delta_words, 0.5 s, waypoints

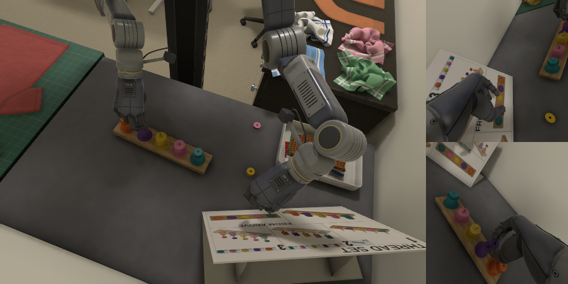R -153 640 416, 0 100 -4, 0 -4 -100, 18, tips 14 27 125, 24 60 126, 6 60 125, -10 43 57, -22 41 52. L 163 593 200, 3 99 10, 84 -8 53, 14, tips 15 -26 125, 15 -67 125, 6 -43 74, -10 -40 66, -21 -39 59. Base. Camera 740, 8 87 49, 100 -9 0

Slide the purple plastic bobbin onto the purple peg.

R down 3 away 1 tipaway 0 close 15t500508498i499496499m500496499r500499500l501499501 L right 0 open 1t500500500i500500500m500500500r500500500l500500500 B500500500
